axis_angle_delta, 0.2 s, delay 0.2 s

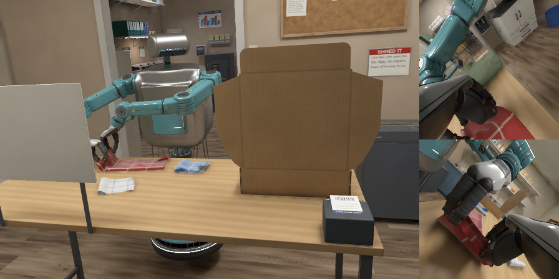R 547 -173 44, 2 41 -91, 4 91 41, 11, tips 16 34 124, 21 60 126, 4 59 126. L 447 -179 60, -1 7 -100, -11 99 7, 1, tips 16 -41 123, 21 -56 124, 4 -58 124. Base. Camera 1883 725 536, -93 -27 -27, -26 96 -7

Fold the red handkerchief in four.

right position: 0.0 -0.3 -0.1; gripper: 0.4; thumb: -0.1 0.4 0.0; index: 0.0 -0.6 0.0; middle: 0.0 -0.5 0.0
left gripper: 0.0; thumb: 0.0 -0.4 -0.1; index: 0.0 0.4 -0.1; middle: 0.0 0.2 -0.1
base: 0.0 0.0 0.0
